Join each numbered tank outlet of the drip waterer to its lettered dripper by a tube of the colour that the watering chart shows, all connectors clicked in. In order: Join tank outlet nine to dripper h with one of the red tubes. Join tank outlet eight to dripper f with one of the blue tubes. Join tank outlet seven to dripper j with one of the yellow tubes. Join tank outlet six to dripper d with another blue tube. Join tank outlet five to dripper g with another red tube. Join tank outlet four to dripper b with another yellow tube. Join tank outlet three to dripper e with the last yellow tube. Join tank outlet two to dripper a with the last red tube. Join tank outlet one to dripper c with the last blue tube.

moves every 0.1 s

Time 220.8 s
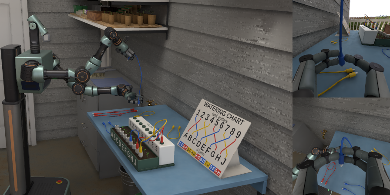C517 R477616835551572546566501425006t500488628i512510630m488512630e401638802 L492694844558513420419507442010t500515630i512489631m488488631e378685896

L500491501502499500500t500500499i500501500m500501500
R499500500500499499500 L502483501504498501500t500495496i500505497m500505497
R501507502502495498500 L505472504506495502500t500489493i500509495m500509495
R504516504505490496500 L507463508508492503500t500485491i500512493m500512493
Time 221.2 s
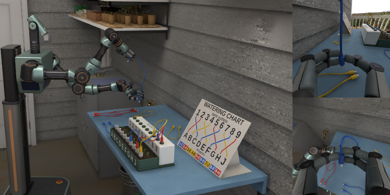C517 R477618836551571549570501428006t500488628i512510630m488512630e401639801 L494686845561520424421509439007t500514629i512491630m488489630e379685895

R506527505508484494500 L509453514508487503500
R507534505512480491500 L510448520507484502500
R504540503516478488500 L508445525504481501500
R501541501519478486500 L505446528502480500500
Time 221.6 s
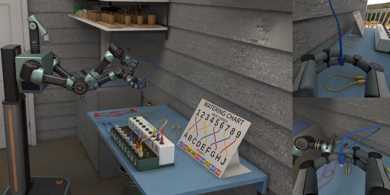C517 R480632839542553573587500450006t500488628i512510630m488512630e399654794 L499666854576527441437512424006t500513629i512491630m488489630e380682893

R496538495522481484500 L502447530500479499500
R493534489524485484500 L500447532498479498500
R491528483524491485500 L497454530497481497500
R491524480523495487500 L495458528496483496500
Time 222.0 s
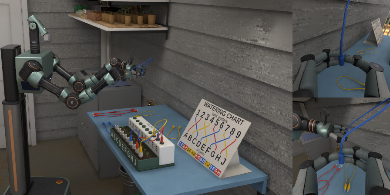C517 R477645834535518592594493465006t500488628i512510630m488512630e391675782 L499646867590523464461512409006t500513629i512491630m488489630e382679890

R492517481518498490500 L494468523497487496500
R494511484513500493500 L495476517497490497500
R497505491 L497487510
R498501498
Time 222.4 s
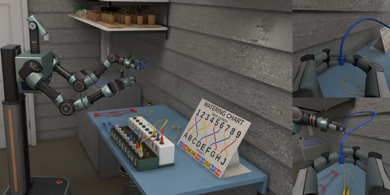C517 R476649828536501593593490464006t500488628i512510630m488512630e383684776 L498638873595519474472509405006t500513629i512491630m488489630e382678889

R499499501501500500500
hold
L498499500
hold
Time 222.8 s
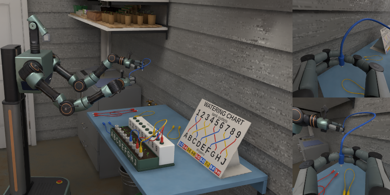C517 R476649828536500593593491464006t500488628i512510630m488512630e383684776 L498638873595519474472509405006t500513629i512491630m488489630e382678889

L498499500
R498498501
R498498502 L499499501
hold
hold
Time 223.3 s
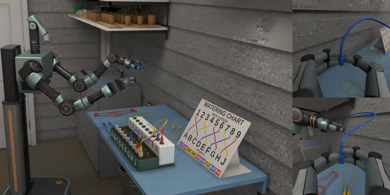C517 R476649829536500593593491464006t500488628i512510630m488512630e383684776 L498638873595519474472509405006t500513629i512491630m488489630e382678889

hold
B501497497
B504489488
B509478475
R500500495500500500500 B513466462
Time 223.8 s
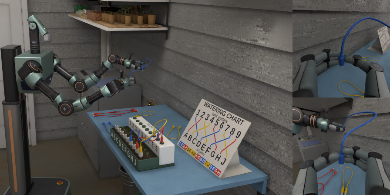C517 R476648821539500592592490461006t500488628i512510630m488512630e383684769 L500638865594519471469509405006t500513629i512491630m488489630e385678883

B516454449
B518445440
B520439432
B521437429
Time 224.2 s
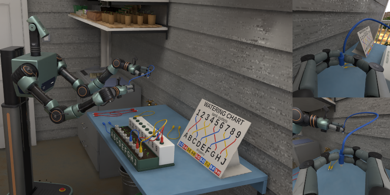C517 R478649770553500585584491447006t500488628i512510630m488512630e376684736 L509638810588519456454509412006t500513629i512491630m488489630e398678848

B521435427
B521437430
B519441434
B518448441
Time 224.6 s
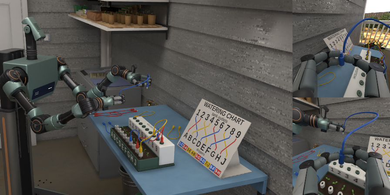C517 R467649710569500572572490431006t500488628i512510630m488512630e361684698 L505638743577519439437510423006t500513629i512491630m488489630e404678803

B515458452
B512468463
B507480477
hold
